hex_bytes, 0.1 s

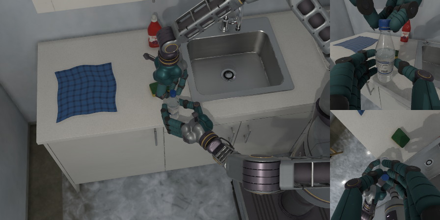R -2 1444 919, 1 100 1, 53 -1 85, 12, tips 0 -21 231, 37 2 230, 0 20 235, -37 15 235. L 19 1576 901, -59 22 78, 80 0 60, 57, tips 0 44 232, 37 -40 234, 0 -42 234, -37 -40 234. Camera 1666, -1 87 49, 100 2 0

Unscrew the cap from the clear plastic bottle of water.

7FE7E57FF7FE801661FFF80080080080081080980080080080080F80C8007FE7FF801800800C9C800800800800800800800800800800800800
